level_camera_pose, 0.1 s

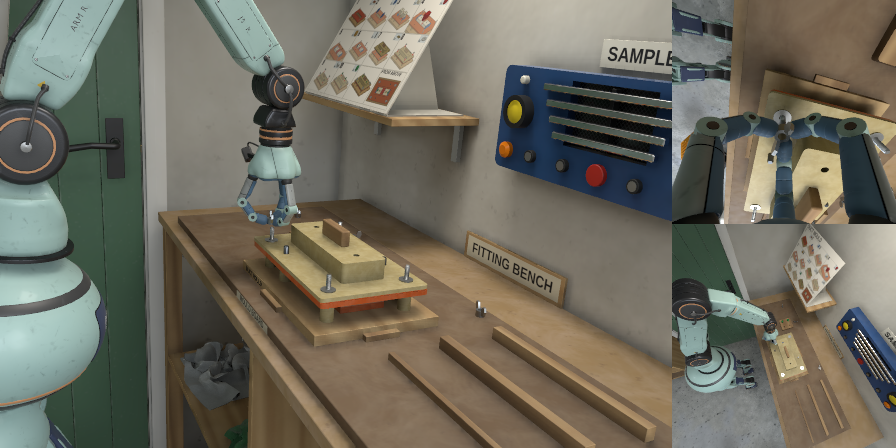R -97 358 1168, -1 100 0, 98 1 18, 11, tips 0 -16 132, 11 6 132, -11 6 132. Base. Camera 475, 2 29 96, 100 -6 0
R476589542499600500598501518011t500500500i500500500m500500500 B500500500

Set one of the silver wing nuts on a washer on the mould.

R476591542499600500598501518000t500505497i495497496m505496497
